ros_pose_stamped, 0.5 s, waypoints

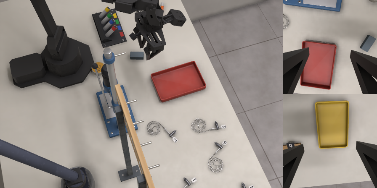R 393 -468 121, -4 5 -100, 2 100 5, 66. L 323 296 191, -14 -8 -99, -8 99 -7, 52. Camera 115 -430 1280, 12 47 -88, 95 -30 -3
right_pose: {position: {x: 0.3931, y: -0.4680, z: 0.1208}, orientation: {x: -0.009, y: -0.999, z: -0.024, w: 0.021}}
right_gripper: {position: 0.0660}
left_pose: {position: {x: 0.3235, y: 0.2964, z: 0.1913}, orientation: {x: 0.036, y: -0.996, z: 0.038, w: 0.073}}
left_gripper: {position: 0.0520}

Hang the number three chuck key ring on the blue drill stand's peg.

right_pose: {position: {x: 0.3933, y: -0.4681, z: 0.1207}, orientation: {x: -0.009, y: -0.999, z: -0.024, w: 0.021}}
left_pose: {position: {x: 0.3317, y: 0.1261, z: 0.1021}, orientation: {x: 0.070, y: -0.968, z: 0.041, w: 0.238}}
